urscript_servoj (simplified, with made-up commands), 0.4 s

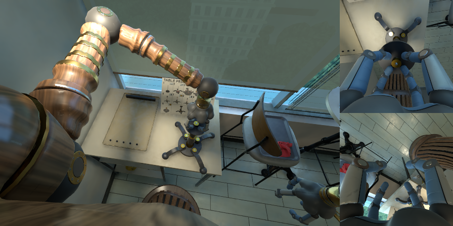R joints 107 88 -128 135 60 -65 -55, 304 -500 1128, 0 0 -100, 0 100 0, 80, tips 0 -50 179, 50 0 179, 0 50 179, -50 0 179. L joints 23 94 -114 118 81 -67 -126, 512 2 1205, 0 0 -100, 74 -67 0, 44, tips 0 33 178, 32 -1 178, -2 -31 178, -30 1 179. Torso joints 667. Base. Camera 102 18 1898, 52 17 -84, 31 -95 0
right: servoj([1.8683, 1.5427, -2.2420, 2.3480, 1.0419, -1.1330, -0.9604])
right: rq_move(151)
right: set_thumb([0.000, -0.050, 0.179])
right: set_index([0.050, 0.000, 0.179])
right: set_middle([0.000, 0.050, 0.179])
right: set_ring([-0.050, 0.000, 0.179])
left: servoj([0.4085, 1.6345, -1.9948, 2.0657, 1.4145, -1.1704, -2.2022])
left: rq_move(198)
left: set_thumb([0.000, 0.033, 0.178])
left: set_index([0.032, -0.001, 0.178])
left: set_middle([-0.002, -0.031, 0.178])
left: set_ring([-0.030, 0.001, 0.179])
set_torso([0.667])
set_base([0.000, 0.000, 0.0000])

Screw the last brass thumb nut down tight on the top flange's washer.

left: rq_move(164)
left: set_thumb([0.000, 0.045, 0.178])
left: set_index([0.044, 0.000, 0.178])
left: set_middle([0.000, -0.045, 0.178])
left: set_ring([-0.045, 0.000, 0.179])
set_base([0.000, 0.000, 0.0002])
